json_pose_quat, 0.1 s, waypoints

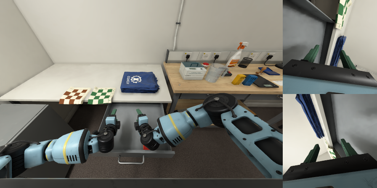R 505 21 892, 89 30 -35, -37 0 -93, 70. L 507 172 889, 93 6 -37, 37 -1 93, 69. Base. Head 0 42. Camera 139 -1 1415, 74 0 -67, 0 -100 0
{"right": {"position": [0.505, 0.021, 0.892], "rotation": [0.481, -0.639, 0.516, -0.306], "gripper": 0.070}, "left": {"position": [0.507, 0.172, 0.889], "rotation": [0.377, 0.577, 0.593, 0.416], "gripper": 0.069}, "base": [0.000, 0.000, 0.000], "head": [0.001, 0.732]}

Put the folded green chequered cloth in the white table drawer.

{"right": {"rotation": [0.480, -0.637, 0.521, -0.305]}, "left": {"position": [0.506, 0.174, 0.889], "rotation": [0.376, 0.580, 0.595, 0.410]}, "base": [0.003, 0.026, -0.002], "head": [-0.001, 0.732]}
